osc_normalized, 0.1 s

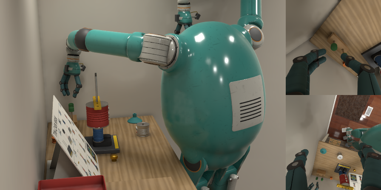R 308 -182 380, 0 -1 -100, -99 17 0, 126, tips 0 -75 146, 12 74 147, -12 74 147. L 602 257 162, -3 17 -99, -98 -21 -1, 37, tips 0 28 145, 12 -26 147, -12 -26 147. Base. Camera -1256 1324 745, 75 -60 -27, -63 -78 -2

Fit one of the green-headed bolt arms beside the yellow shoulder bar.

[0.000, 0.000, 0.000, 0.000, 0.000, 0.000, -1.00, 0.000, 0.000, 0.000, 0.000, 0.000, 0.000, 0.000, 0.000, 0.000, -0.004, 0.003, -0.047, 0.000, 0.000, 0.000, 0.40, 0.000, 0.000, 0.000, 0.000, 0.000, 0.000, 0.000, 0.000, 0.000, 0.000, 0.000, 0.000]
